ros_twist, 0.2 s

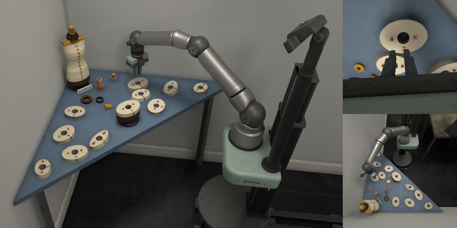R 612 -363 96, 0 0 -100, -72 -69 0, 15. Base. Camera 352 1249 1364, 3 -72 -69, -99 -9 6

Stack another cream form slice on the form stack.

twist: {linear: {x: 0.003, y: -0.052, z: -0.111}, angular: {x: 0.01, y: 0.01, z: -0.04}}
gripper: {position: 0.055}
cmd_vel: {linear: {x: 0.000, y: 0.000}, angular: {z: 0.00}}
